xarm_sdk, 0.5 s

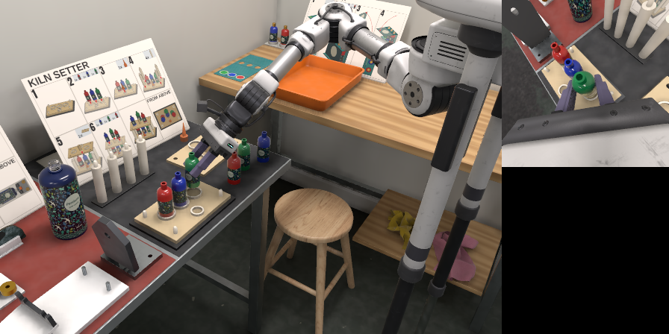R 616 401 905, 23 68 -70, 95 -32 0, 34. Camera -136 999 1564, 56 -60 -57, -72 -69 3
arm.set_servo_cartesian([615.9, 400.6, 905.0, -179.8, -46.0, 71.0])
arm.set_gripper_position(264)

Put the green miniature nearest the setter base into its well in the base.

arm.set_servo_cartesian([616.7, 400.6, 889.4, -179.8, -45.9, 70.9])
arm.set_gripper_position(188)
